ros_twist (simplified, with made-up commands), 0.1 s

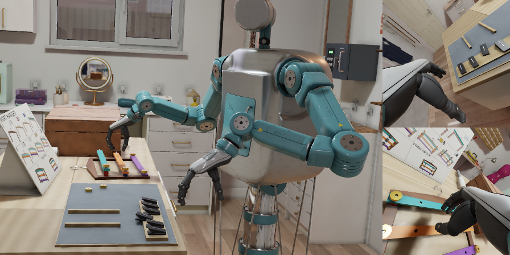R 379 -512 104, 0 -1 -100, 73 -68 0, 35, tips 15 22 124, 24 71 125, 6 72 125. L 380 291 125, 0 0 -100, -100 0 0, 96, tips 15 12 123, 21 -106 124, 4 -106 125. Base. Camera 983 1526 530, -41 -90 -15, -91 41 5

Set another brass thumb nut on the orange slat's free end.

right_twist: {linear: {x: 0.132, y: 0.198, z: 0.002}, angular: {x: -0.04, y: -0.01, z: 0.19}}
right_gripper: {position: 0.035}
right_thumb: {thumb_x: 0.000, thumb_y: 0.000, thumb_z: 0.000}
right_index: {index_x: 0.000, index_y: 0.000, index_z: 0.000}
right_middle: {middle_x: 0.000, middle_y: 0.000, middle_z: 0.000}
left_twist: {linear: {x: 0.000, y: 0.000, z: 0.000}, angular: {x: 0.00, y: 0.00, z: 0.00}}
left_gripper: {position: 0.096}
left_thumb: {thumb_x: 0.000, thumb_y: 0.000, thumb_z: 0.000}
left_index: {index_x: 0.000, index_y: 0.000, index_z: 0.000}
left_middle: {middle_x: 0.000, middle_y: 0.000, middle_z: 0.000}
cmd_vel: {linear: {x: 0.000, y: 0.000}, angular: {z: 0.00}}
